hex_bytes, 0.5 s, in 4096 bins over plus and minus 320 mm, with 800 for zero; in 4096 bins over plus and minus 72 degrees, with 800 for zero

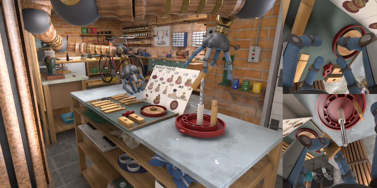R 329 139 947, -28 96 1, -64 -17 -75, 8, tips 0 -15 178, 117 0 177, 0 13 179, -116 0 177. L -37 316 1232, 35 92 -20, 89 -25 38, 54, tips 0 37 179, 37 0 179, 0 -37 179, -37 0 179. Base. Camera 439, 0 27 96, 100 2 0

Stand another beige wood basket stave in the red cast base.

A6E7BC9657799E6D4AFFF8008008008008008008008008008008008009C479A8D29F6958AF2B76800800800800800800800800800800800800800800800
